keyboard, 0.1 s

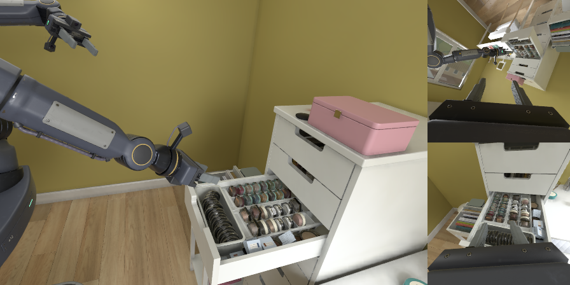R 10 356 525, 70 52 48, 57 0 -82, 49. L -389 85 761, 71 39 -59, 48 36 80, 57. Camera 1393, 3 45 89, 100 -7 0

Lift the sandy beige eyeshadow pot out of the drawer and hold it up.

R> d12 f8 w11 k1 e1 j1 x3 L> i4 e2 l4 x3
